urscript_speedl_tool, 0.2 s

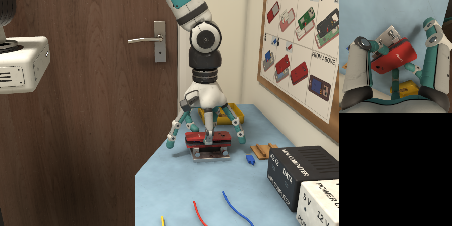R 84 360 782, 2 100 3, -8 -3 100, 48, tips 0 -35 136, 89 -28 145, 18 25 132, -18 25 132, -89 -29 145. Camera 400, 0 35 94, 100 1 0

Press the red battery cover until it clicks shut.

speedl(in_tool([0.000, 0.000, 0.000, 0.00, 0.00, 0.00]), a=5)
rq_move(201)
set_thumb([0.000, 0.000, 0.000])
set_index([0.000, 0.000, 0.000])
set_middle([0.000, 0.000, 0.000])
set_ring([0.000, 0.000, 0.000])
set_little([0.000, 0.000, 0.000])
